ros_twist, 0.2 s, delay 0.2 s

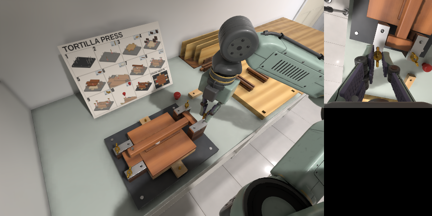R 517 -15 1044, -1 0 -100, 84 55 -1, 14. Base. Camera 261 218 1444, 60 -19 -78, -26 -96 3

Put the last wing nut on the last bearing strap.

twist: {linear: {x: 0.000, y: 0.000, z: -0.032}, angular: {x: 0.00, y: 0.00, z: 0.00}}
gripper: {position: 0.000}
cmd_vel: {linear: {x: 0.000, y: 0.000}, angular: {z: 0.00}}
